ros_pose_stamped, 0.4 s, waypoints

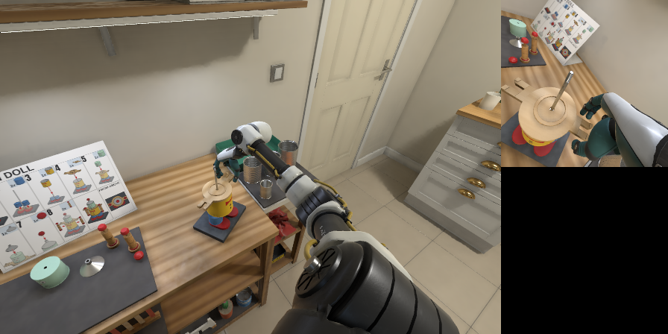R 504 -501 948, -4 10 -99, 97 23 -1, 48, tips 15 15 124, 24 79 126, 6 78 125, -10 41 64, -22 40 57. Base. Head -51 39. Camera 51 -73 1510, 48 -60 -64, -78 -63 1
pose: {position: {x: 0.5045, y: -0.5013, z: 0.9481}, orientation: {x: -0.619, y: -0.784, z: -0.030, w: 0.047}}
gripper: {position: 0.0483}
thumb: {thumb_x: 0.0154, thumb_y: 0.0152, thumb_z: 0.1243}
index: {index_x: 0.0240, index_y: 0.0785, index_z: 0.1257}
middle: {middle_x: 0.0061, middle_y: 0.0784, middle_z: 0.1249}
ring: {ring_x: -0.0098, ring_y: 0.0407, ring_z: 0.0641}
little: {little_x: -0.0219, little_y: 0.0395, little_z: 0.0571}
base: {forward: 0.0000, left: 0.0000, turn_left: 0.000}
head: {pan: -0.890, tilt: 0.682}

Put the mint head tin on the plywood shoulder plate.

pose: {position: {x: 0.5047, y: -0.5034, z: 0.9872}, orientation: {x: -0.619, y: -0.784, z: -0.030, w: 0.046}}
gripper: {position: 0.0479}
thumb: {thumb_x: 0.0154, thumb_y: 0.0150, thumb_z: 0.1243}
index: {index_x: 0.0239, index_y: 0.0783, index_z: 0.1257}
middle: {middle_x: 0.0061, middle_y: 0.0782, middle_z: 0.1249}
ring: {ring_x: -0.0099, ring_y: 0.0402, ring_z: 0.0658}
little: {little_x: -0.0214, little_y: 0.0394, little_z: 0.0595}
